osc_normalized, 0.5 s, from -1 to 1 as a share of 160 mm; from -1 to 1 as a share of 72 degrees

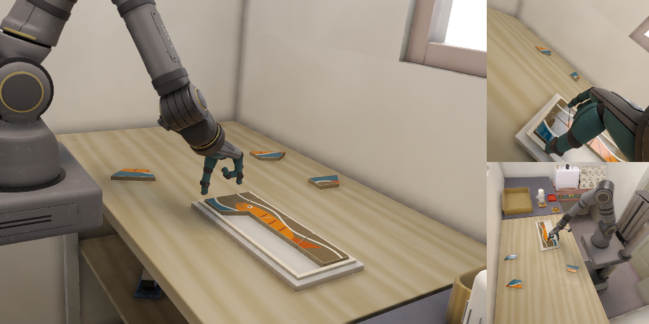R 410 -100 60, 8 17 -98, 99 8 9, 47, tips 13 -1 105, 12 80 105, 5 36 62. Base. Camera -73 -901 431, 52 79 -33, 85 -52 8

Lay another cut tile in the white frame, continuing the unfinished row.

[-0.291, 0.801, 0.029, 0.163, 0.116, 0.459, -0.17, 0.000, 0.000, 0.000, 0.000, 0.000, 0.000, 0.000, 0.000, 0.000, 0.000, 0.000, 0.000]
